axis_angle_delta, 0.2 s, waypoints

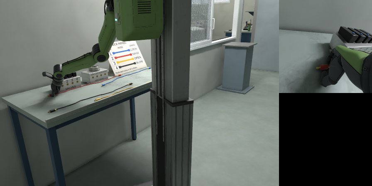R 456 -583 857, 32 1 -95, -10 -99 -4, 23, tips 16 21 106, 17 73 108, 6 44 75, -10 40 66. Base. Camera 394 971 1343, -32 -89 -32, -94 35 -4

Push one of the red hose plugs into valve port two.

position: 0.1 -0.1 -0.1; rotation: -0.99 0.03 -0.10 0.4; gripper: 2.3; thumb: 0.0 0.0 0.0; index: 0.0 0.0 0.0; middle: 0.0 0.0 0.0; ring: 0.0 -0.1 -0.1
base: 0.0 0.0 0.0
